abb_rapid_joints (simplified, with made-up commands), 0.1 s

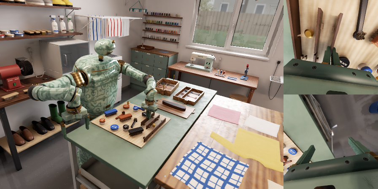R joints 131 81 -108 91 -131 128 -24, 433 -527 174, 1 0 -100, -21 -98 0, 110. L joints 88 7 -79 71 115 -117 11, 549 9 40, 0 -1 -100, -100 0 0, 5. Torso joints 285. Base. Camera 1098 -997 757, -48 77 -42, 83 55 7
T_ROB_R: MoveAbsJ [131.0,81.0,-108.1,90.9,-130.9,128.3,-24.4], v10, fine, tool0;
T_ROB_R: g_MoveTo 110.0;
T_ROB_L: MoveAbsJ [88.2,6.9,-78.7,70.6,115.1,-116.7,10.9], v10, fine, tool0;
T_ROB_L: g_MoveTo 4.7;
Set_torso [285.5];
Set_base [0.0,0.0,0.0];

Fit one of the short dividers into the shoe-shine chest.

T_ROB_L: MoveAbsJ [91.9,7.8,-78.7,72.1,120.3,-119.7,13.4], v150, fine, tool0;
T_ROB_L: g_MoveTo 0.0;
Set_base [0.2,-0.1,0.0];
